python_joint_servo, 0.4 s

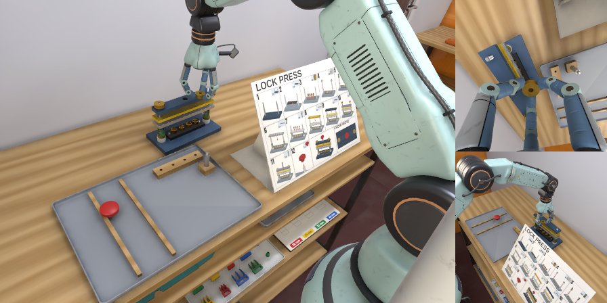R joints 2 40 70 1 63 -134, 611 -21 173, 1 1 -100, -66 75 0, 25, tips 0 -20 147, 18 10 147, -18 10 146. Torso joints 309. Base. Camera -29 428 612, 57 -52 -64, -61 -79 9
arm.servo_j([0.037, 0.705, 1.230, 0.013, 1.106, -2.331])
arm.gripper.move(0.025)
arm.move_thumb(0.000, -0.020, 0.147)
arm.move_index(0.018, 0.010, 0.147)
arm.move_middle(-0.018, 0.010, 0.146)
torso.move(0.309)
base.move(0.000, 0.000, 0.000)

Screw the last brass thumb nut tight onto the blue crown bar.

arm.servo_j([0.123, 0.868, 0.873, 0.021, 1.295, -2.668])
arm.gripper.move(0.010)
arm.move_thumb(0.000, -0.015, 0.145)
arm.move_index(0.012, 0.006, 0.144)
arm.move_middle(-0.013, 0.008, 0.144)
